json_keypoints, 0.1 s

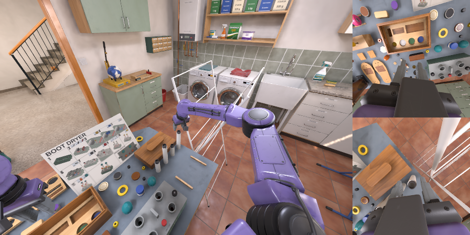R 654 -372 204, 34 -4 -94, -11 -99 0, 48. L 441 241 294, 1 0 -100, 0 -100 0, 30. Base. Camera 125 -44 743, 69 -41 -59, -50 -86 0
{"right": {"points": [613.3, -367.2, 316.4, 657.7, -337.5, 203.6, 650.0, -405.5, 203.4]}, "left": {"points": [439.9, 240.9, 414.0, 440.5, 215.9, 294.0, 440.5, 265.6, 294.0]}, "base": [0.0, 0.0, 0.000]}

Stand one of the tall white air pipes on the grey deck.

{"right": {"points": [610.9, -365.7, 309.2, 655.3, -336.1, 196.4, 647.6, -404.1, 196.2]}, "left": {"points": [439.9, 240.6, 413.8, 440.5, 215.7, 293.8, 440.6, 265.4, 293.8]}}
